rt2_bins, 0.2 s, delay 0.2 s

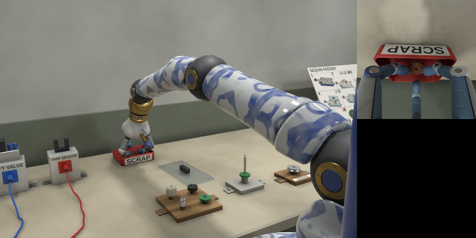R 816 66 26, 46 4 -89, 38 89 24, 30, tips 0 -24 133, 19 12 132, -20 11 133. Base. Camera -187 387 379, 87 -44 -23, -45 -89 -3

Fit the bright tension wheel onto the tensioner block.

0 128 128 130 128 128 128 192 128 128 128 128 128 128 128 128 128 128 128 128
